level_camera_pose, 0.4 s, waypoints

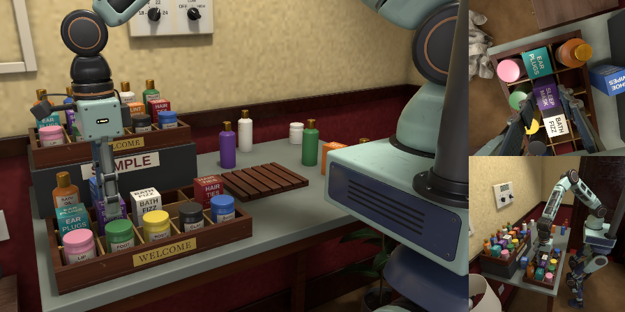R -227 296 626, 0 100 1, -47 -1 88, 46. Base. Camera 1192, -1 33 94, 100 2 0
R443574407500600501453499588046 B500500500

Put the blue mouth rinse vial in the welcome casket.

R443573407500600501453499588057
